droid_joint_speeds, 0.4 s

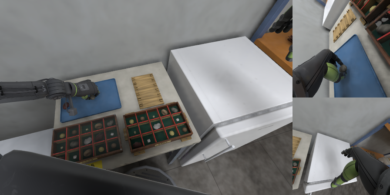R joints 95 58 -59 112 -104 98 -131, 471 -258 443, 0 0 -100, 100 0 0, 96, tips 15 -12 123, 21 106 124, 4 106 125, -13 107 122, -28 104 102. L joints 74 75 -115 103 42 -13 9, 442 372 49, 24 23 -94, -69 73 0, 12, tips 15 -27 124, 15 -63 125, 6 -44 71, -10 -41 63, -21 -39 57. Torso joints 462. Base. Head 12 56. Camera 93 15 658, 54 11 -83, 20 -98 0

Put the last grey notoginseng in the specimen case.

[0.00, 0.00, 0.00, -0.01, 0.00, 0.00, 0.00, 0.00, 0.000, 0.000, 0.000, 0.000, 0.000, 0.000, 0.000, 0.000, 0.000, 0.000, 0.000, 0.000, 0.000, 0.000, 0.000, -0.15, -0.04, 0.32, 0.66, -0.63, -0.76, 1.12, 0.92, 0.000, 0.000, 0.000, 0.000, 0.000, 0.000, 0.000, 0.000, 0.000, 0.000, 0.000, 0.000, 0.000, 0.000, 0.000, 0.000, 0.000, 0.000, 0.000, 0.00, 0.00]
